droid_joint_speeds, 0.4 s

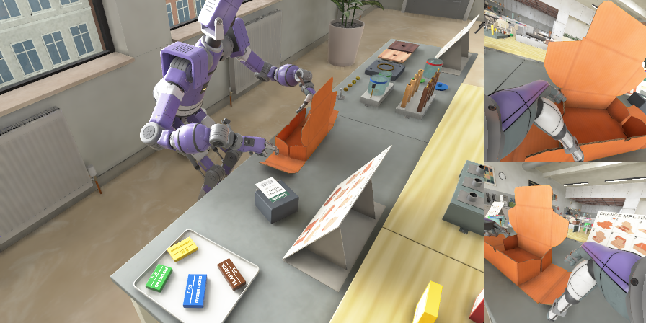R joints 28 54 8 114 84 -51 2, 493 -263 94, 13 53 -84, 94 20 27, 96, tips 15 -9 124, 24 102 125, 6 102 126, -10 40 66. L joints 51 41 -18 105 72 -50 35, 553 128 80, -1 -79 -61, -100 2 -1, 96, tips 15 13 122, 23 -101 125, 6 -106 125, -10 -40 66. Torso joints 324. Base. Camera 969 -1257 925, -39 68 -62, 88 48 -3

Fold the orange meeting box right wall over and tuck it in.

[-0.34, -0.14, 0.24, -0.02, -0.32, 0.18, 0.49, 0.01, 0.000, 0.000, 0.000, 0.000, 0.000, 0.000, 0.000, 0.000, 0.000, 0.000, 0.000, 0.000, 0.00, 0.00, 0.00, 0.00, 0.00, 0.00, 0.00, 0.13, 0.001, -0.003, 0.000, 0.001, 0.004, 0.001, 0.000, 0.000, 0.000, 0.000, 0.000, 0.000, 0.000, 0.000, 0.000, 0.000]
